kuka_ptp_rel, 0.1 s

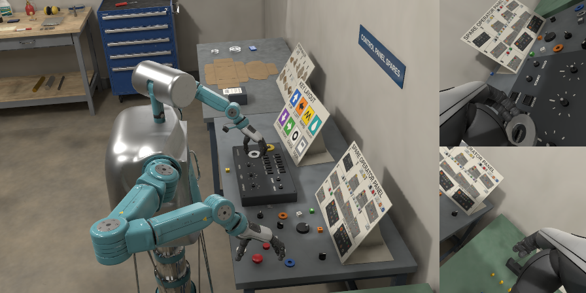R joints 75 116 -68 140 82 -55 31, 308 -417 319, 0 0 -100, 100 0 0, 96, tips 15 -12 123, 21 106 124, 4 106 125. L joints 50 88 -77 104 96 -25 -23, 398 425 122, 1 0 -100, -87 49 -1, 51, tips 15 -10 124, 24 -76 126, 7 -77 125. Torso joints 416. Base. Camera 193 -1400 1304, 2 85 -53, 100 -6 -6

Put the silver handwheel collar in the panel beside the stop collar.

L: PTP_REL {A1 -0.37, A2 0.30, A3 0.11, A4 -1.61, A5 4.10, A6 -0.19, A7 -4.51}
L: GRIP(36.6)
